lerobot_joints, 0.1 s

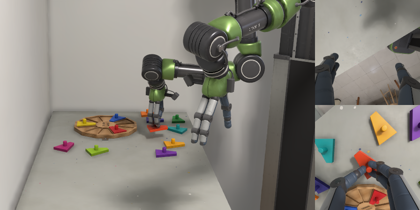R joints 55 -15 109 -38 -106 -75, 178 -473 66, 1 0 -100, 97 23 1, 3, tips 0 -11 145, 12 10 147, -12 8 147. L joints -16 75 3 11 -115 17, 682 29 276, 0 0 -100, -100 0 0, 126, tips 0 75 145, 12 -74 147, -12 -74 147. Torso joints 756. Base. Camera 1763 577 680, -80 -53 -28, -56 83 3
{"right_j1.pos": 55.3, "right_j2.pos": -14.8, "right_j3.pos": 108.6, "right_j4.pos": -38.2, "right_j5.pos": -106.0, "right_j6.pos": -75.4, "right_grip.pos": 2, "right_thumb_x.pos": 0.0, "right_thumb_y.pos": -10.6, "right_thumb_z.pos": 145.2, "right_index_x.pos": 11.5, "right_index_y.pos": 10.1, "right_index_z.pos": 146.6, "right_middle_x.pos": -11.5, "right_middle_y.pos": 8.3, "right_middle_z.pos": 147.0, "left_j1.pos": -15.9, "left_j2.pos": 74.5, "left_j3.pos": 2.6, "left_j4.pos": 11.2, "left_j5.pos": -115.5, "left_j6.pos": 17.3, "left_grip.pos": 100, "left_thumb_x.pos": 0.0, "left_thumb_y.pos": 75.2, "left_thumb_z.pos": 145.4, "left_index_x.pos": 11.5, "left_index_y.pos": -74.1, "left_index_z.pos": 146.5, "left_middle_x.pos": -11.5, "left_middle_y.pos": -74.1, "left_middle_z.pos": 146.5, "t1.pos": 755.7, "forward.pos": 0.0, "left.pos": 0.0, "turn_left.pos": 0.0}

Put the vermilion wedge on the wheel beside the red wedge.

{"right_j1.pos": 56.2, "right_j2.pos": -11.6, "right_j3.pos": 108.2, "right_j4.pos": -38.8, "right_j5.pos": -95.0, "right_j6.pos": -92.0, "right_grip.pos": 0, "right_thumb_x.pos": 0.0, "right_thumb_y.pos": -5.6, "right_thumb_z.pos": 142.7, "right_index_x.pos": 11.5, "right_index_y.pos": 5.2, "right_index_z.pos": 144.8, "right_middle_x.pos": -11.5, "right_middle_y.pos": 3.5, "right_middle_z.pos": 145.2, "left_j1.pos": -15.9, "left_j2.pos": 74.4, "left_j3.pos": 2.9, "left_j4.pos": 11.3, "left_j5.pos": -115.6, "left_j6.pos": 17.3, "left_grip.pos": 100, "left_thumb_x.pos": 0.0, "left_thumb_y.pos": 75.2, "left_thumb_z.pos": 145.4, "left_index_x.pos": 11.5, "left_index_y.pos": -74.1, "left_index_z.pos": 146.5, "left_middle_x.pos": -11.5, "left_middle_y.pos": -74.1, "left_middle_z.pos": 146.5, "t1.pos": 755.7, "forward.pos": 0.1, "left.pos": 0.0, "turn_left.pos": 0.0}
